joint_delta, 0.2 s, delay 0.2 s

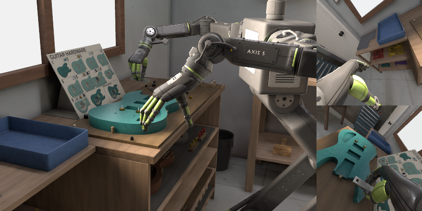R joints 96 69 -103 79 124 -60 -58, 507 -384 128, 0 0 -100, 54 84 0, 15, tips 15 31 124, 24 61 126, 6 62 125, -10 42 56, -22 40 52. L joints 68 93 -62 120 72 -64 38, 418 420 185, 0 0 -100, -99 -11 0, 96, tips 15 12 123, 21 -106 124, 4 -106 125, -13 -107 122, -28 -104 102. Torso joints 371. Base. Camera 468 1281 496, -3 -96 -29, -100 3 1

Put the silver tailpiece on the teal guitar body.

R513397479584446585651486t502518494i498490496m500492497r499500500l500501499 B500500500
